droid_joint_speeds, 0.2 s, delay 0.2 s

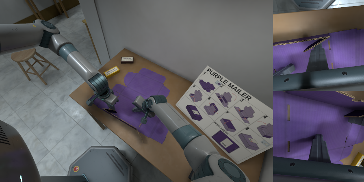R joints 57 20 -99 83 83 -44 43, 503 53 816, -13 49 -86, -23 83 51, 0. L joints 56 39 -104 116 48 -68 100, 409 147 827, 2 -9 -100, -22 97 -9, 0. Torso joints 896. Base. Camera 293 -213 1568, 35 40 -84, 72 -69 -3

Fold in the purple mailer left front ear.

[0.00, 0.00, 0.00, 0.00, 0.00, 0.00, 0.00, 1.00, -0.07, 0.22, 0.09, -0.35, 0.24, 1.05, -0.57, 1.00, 0.000, 0.000, 0.000, 0.00]
